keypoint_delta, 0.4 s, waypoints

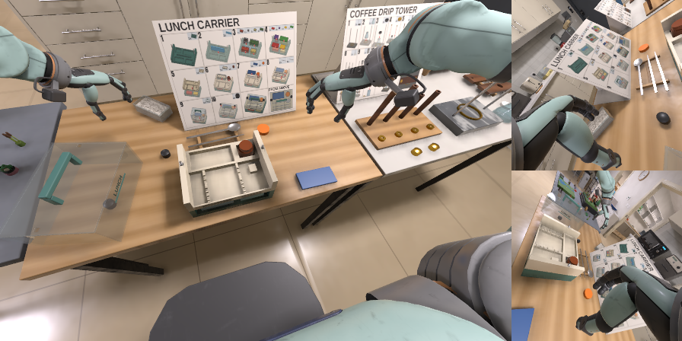R 175 296 334, 0 100 1, -90 0 44, 49, tips 12 8 104, 18 70 105, 3 70 105. L -338 356 388, 0 100 0, -46 0 -89, 66, tips 13 0 105, 18 -79 105, 4 -79 105. Base. Camera 511, 5 86 51, 100 -6 0

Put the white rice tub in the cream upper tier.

R498504509505500496497501500t500500500i500499500m500499500 L499505508499500499499501499t500500500i500500500m500500500 B556495499
